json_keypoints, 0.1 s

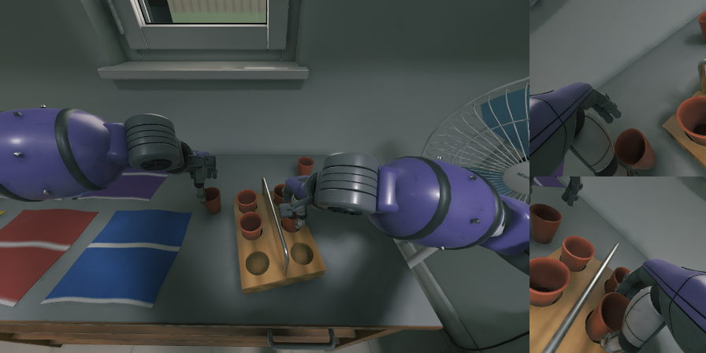R 453 -71 891, 0 0 -100, 98 21 0, 46, tips 15 15 124, 24 77 125, 6 75 125, -10 43 55. L 530 157 907, 0 0 -100, -100 1 0, 76, tips 15 -1 125, 23 -92 125, 6 -92 125, -10 -40 66. Base. Head 0 42. Camera 189 0 1248, 74 0 -67, 0 -100 0
{"right": {"points": [453.5, -71.2, 1010.6, 420.8, -78.0, 890.7, 485.6, -64.3, 890.6], "thumb": [15.2, 14.6, 124.3], "index": [23.9, 76.7, 125.3], "middle": [6.3, 75.1, 125.4], "ring": [-10.3, 43.2, 55.2]}, "left": {"points": [530.3, 156.7, 1027.4, 481.9, 157.1, 907.5, 577.9, 156.0, 907.2], "thumb": [14.9, -1.2, 124.5], "index": [23.4, -91.8, 125.4], "middle": [6.4, -92.4, 125.4], "ring": [-9.8, -40.3, 65.8]}, "base": [0.0, 0.0, 0.000], "head": [0.001, 0.734]}

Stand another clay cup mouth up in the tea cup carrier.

{"right": {"points": [453.5, -71.2, 1000.6, 427.9, -76.5, 880.7, 478.5, -65.8, 880.6], "thumb": [16.6, 29.5, 122.4], "index": [22.9, 68.4, 124.2], "middle": [6.2, 68.0, 123.0], "ring": [-10.2, 43.2, 55.1]}, "left": {"points": [530.3, 156.7, 1027.4, 481.8, 157.1, 907.5, 578.1, 156.1, 907.3], "thumb": [15.0, -0.8, 124.5], "index": [23.4, -92.0, 125.4], "middle": [6.3, -92.1, 125.4], "ring": [-9.8, -40.3, 65.9]}, "base": [0.1, 0.1, 0.000]}
